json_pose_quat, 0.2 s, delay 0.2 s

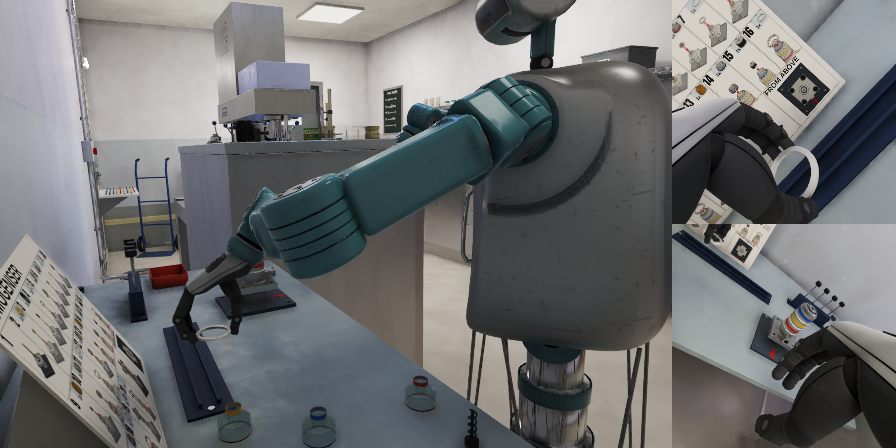R 421 -128 258, 0 0 -100, 71 71 0, 38, tips 14 20 124, 24 73 125, 7 73 125. L 472 404 89, 0 1 -100, -58 -81 -1, 51, tips 15 -12 124, 24 -78 125, 6 -79 125. Base. Camera -110 865 393, 56 -81 -18, -82 -57 -3
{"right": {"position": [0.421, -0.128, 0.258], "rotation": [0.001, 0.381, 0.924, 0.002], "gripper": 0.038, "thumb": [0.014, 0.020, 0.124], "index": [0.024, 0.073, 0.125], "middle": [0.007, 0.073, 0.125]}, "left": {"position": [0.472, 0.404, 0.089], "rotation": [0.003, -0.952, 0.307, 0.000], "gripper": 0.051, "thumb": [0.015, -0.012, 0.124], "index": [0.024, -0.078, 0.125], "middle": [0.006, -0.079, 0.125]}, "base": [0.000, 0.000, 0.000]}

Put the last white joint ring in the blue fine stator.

{"right": {"thumb": [0.015, 0.020, 0.124]}, "left": {"position": [0.531, 0.320, 0.143], "rotation": [0.003, -0.919, 0.395, 0.000], "gripper": 0.036, "thumb": [0.016, -0.023, 0.123], "index": [0.024, -0.073, 0.124], "middle": [0.006, -0.073, 0.124]}}
